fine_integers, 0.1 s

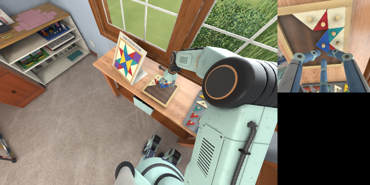R 463 306 75, 0 -1 -100, 80 -59 0, 22, tips 0 -19 147, 16 9 146, -16 10 147. Base. Camera 32 248 689, 35 27 -90, 60 -80 0
46301,30595,7485,28004,14145,-62,2153,0,-1869,14672,1641,918,14649,-1618,957,14659,0,0,0

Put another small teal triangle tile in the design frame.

46218,25683,7934,28000,14148,-102,2180,0,-1869,14684,1622,917,14660,-1656,973,14672,3,0,0
